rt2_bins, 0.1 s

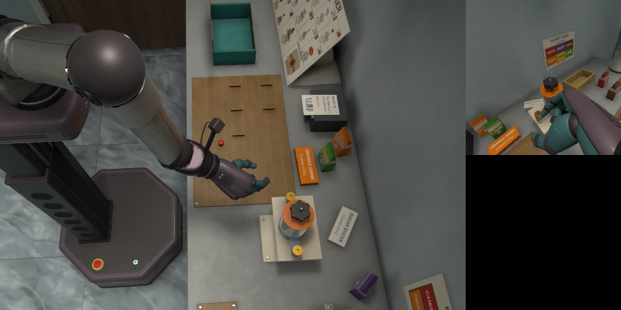R 540 -152 248, 59 39 -71, 57 -82 2, 19, tips 15 23 125, 15 71 126, 6 43 74, -10 40 66, -22 39 59. Base. Camera 437 -541 1163, 4 43 -90, 100 -6 1

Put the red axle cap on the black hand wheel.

0 120 139 117 128 128 133 214 128 129 128 128 128 128 128 128 128 128 128 128 128 128 128 128 128 128
